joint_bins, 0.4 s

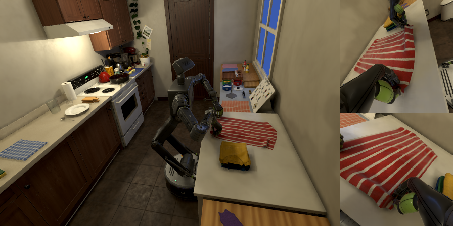R joints 68 58 -91 140 51 -72 83, 302 -131 863, -33 16 -93, 94 13 -31, 0, tips 16 45 122, 21 58 126, 4 54 123, -12 52 121, -28 53 109. L joints 56 74 -88 135 54 -39 13, 311 177 834, -1 -1 -100, -56 83 0, 7, tips 16 -41 121, 21 -62 124, 4 -64 124, -13 -64 122, -28 -66 110. Torso joints 412. Base. Camera 343 -1412 1795, -27 83 -49, 96 24 -11

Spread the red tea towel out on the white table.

128 128 128 128 128 128 128 0 128 128 128 128 128 128 128 128 128 128 128 128 128 128 128 139 125 118 127 127 129 132 0 128 127 128 127 130 128 128 131 128 128 130 128 128 130 128 128 128 128 128
